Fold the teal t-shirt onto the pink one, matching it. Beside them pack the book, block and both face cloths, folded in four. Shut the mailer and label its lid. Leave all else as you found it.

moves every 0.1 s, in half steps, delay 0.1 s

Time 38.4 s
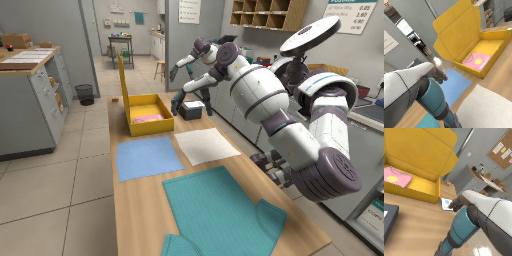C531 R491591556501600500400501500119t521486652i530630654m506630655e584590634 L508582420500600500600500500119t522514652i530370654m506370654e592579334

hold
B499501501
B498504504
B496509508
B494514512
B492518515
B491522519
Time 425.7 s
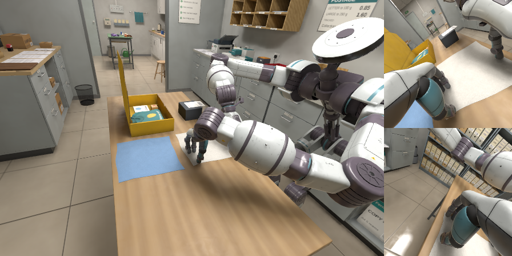C531 R561627422500600500539500408049t521523653i530592655m506592654e550559557 L515627405501600500540500408050t521477653i530407655m506407654e624591340

R498504506502500500500t500502500i500499500m501500500 L498502504t502481497i499512498m500506499
R498504506t501514497i500492498m500496499 L498502504t503468491i499520495m500510497
R498504504t503528493i500482496m500491498 L498500504t503465488i500523493m500513496
R498504504t504537488i500476494m500487497 L498500504i500517495m500511497
R498502504t503528490i500481495m500489497 L498500504t500491498i500508499m500507499
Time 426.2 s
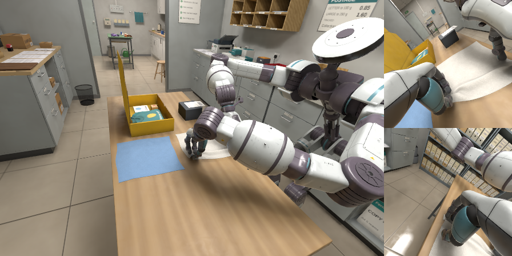C531 R561627423500600500539501408034t522533652i530586653m506589654e550559558 L515627406501600500540500408010t524451648i529424651m506416652e623591340

R498500504i500488497m500491498 L498500504t500498501i500505500m500504501
R500500504t501511496m500494499 L498500504t500501502i500505500
R500500504t501509497m500496500 L498500504t500503503i500504500m500501502
R498500504t501507498i499490497 Lt500505503i500502500
Rt501502500i499492498m500499501 L498500504t499506503i500500501
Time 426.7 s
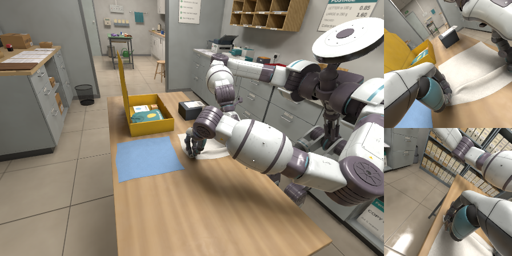C531 R560627424500600501539501408000t523557646i530573652m506573651e550560559 L514627407501600500540500408000t523444648i530429652m506426652e623591341

Rt500497503i500495500m500501502 Lt499506503i500499501m500500501
Rt500494504i500497500m500502502 Lt499506502i500498501
Rt500493503i500498500 Lt500505502
Rt500495502
Rt500495502i500501501m500500501 Lt500503501i500499501
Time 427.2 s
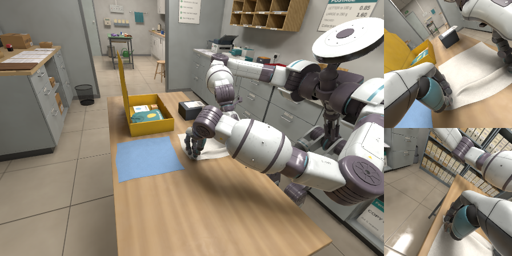C531 R560627425500600501539501408002t522551650i530572653m506574653e550560559 L514627408501600500540500408006t521453652i530428653m506426654e622591341

Rt500496502i500502501m500501501
R500502502t500496502i500503501 Lm500500501
Ri500502501
Rt500501500i500499500m500499500 L500500498t500502500i500499500
R498504502t500504499i500496499m500497500 L502494498t500504501i500497500m500498500
Rt501513496i500491497m500494498e500496498 L502492496t500505501
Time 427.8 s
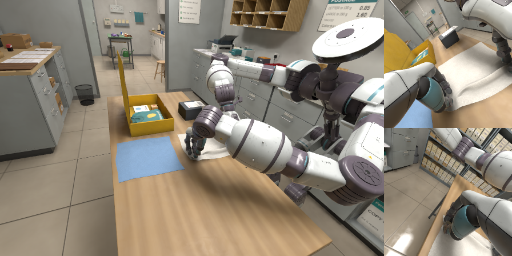C531 R560627425500600501539501408006t522547652i530573654m506575654e550560559 L514627408501600500540500408009t521455652i530427654m506426655e622591341

R498504502t503524490i500484494m500491496 L500492496t500508501i500494500m500494500
Rt504530485i499480491m500490495 L500496496t500504500i500498500m500497500
R500502502 Lt500505500i500496500m500495500
Ri499480491 L500500498t500502500i500499500m500499500
Rt505528486i501479491m501493498 L502500498t500505500i500495500m500496500
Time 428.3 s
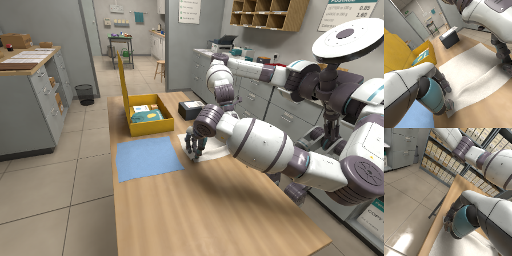C531 R560627425500600501539501408000t521553650i529570653m506567651e550559559 L514625407501600500540500408021t521463653i530421654m506421654e623590341

Lt500502500i500498500m500498500
Ri501478491 L500500498t500505500i500495500m500495500
Rt505529486 L500500498t500506500i500494500m500494500
Rm500492497
R500502502
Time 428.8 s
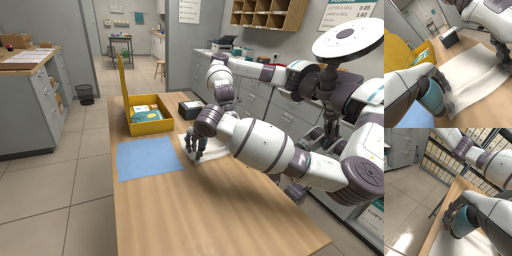C531 R560627425500600501539501408000t523553651i535567653m506567652e550559559 L514625406501600500540500408035t521470653i530414654m506414654e623590340

hold
Rt503530485 Lt500502500i500498500m500498500
Rm501493496 Lt500503500
L500500498m500498500
hold
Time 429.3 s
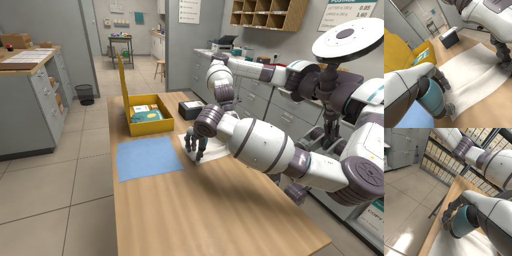C531 R560627425500600501539501408000t524554651i536567653m505565652e550559560 L515625406501600500540500408043t521473653i530410654m506410655e623590340

Lt501502500i500497500m500498500
Lt501502500m500497500
Lt500502500m500498500
hold
L500502500t500501500
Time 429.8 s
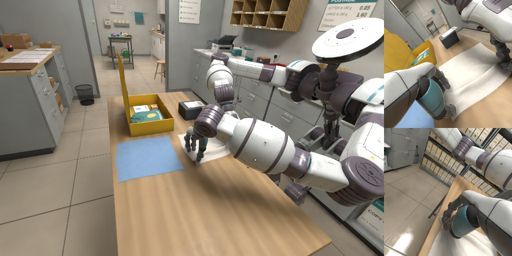C531 R560627425500600501539501408000t524554651i536567653m506565652e550559560 L515625406501600500540500408049t521476653i530407654m506407655e623590340

R500500500 L500506500
L500508500
R500498500 L500512500
L500512500
hold
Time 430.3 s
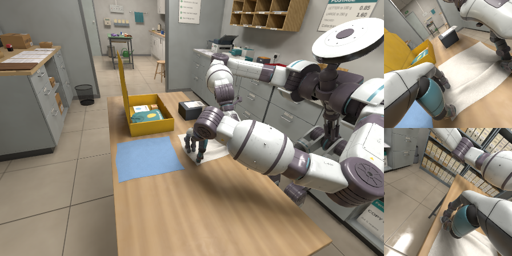C531 R560627425500600501539501408000t524554651i536567653m506565652e550559560 L515627406501600500540500408050t521477653i530407654m506407655e623591340

L500506498498500500500
hold
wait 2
L498506500t500499500i500501500m500501500
L498506502t500495500i500503500e498494500
L498506504t501481497i500511499m500506499
